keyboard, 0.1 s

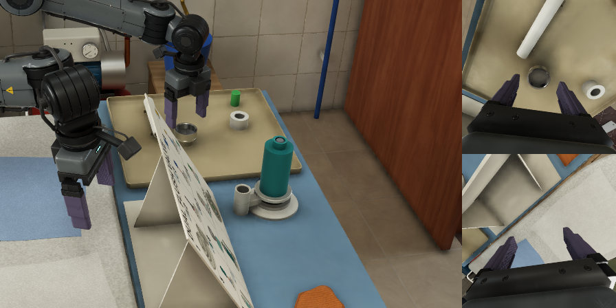R -158 789 969, 13 99 7, -24 10 -97, 94. L -27 954 1494, 0 100 0, 77 0 64, 76. Base. Camera 1030, 5 58 82, 100 -8 0

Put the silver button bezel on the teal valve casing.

L> f10
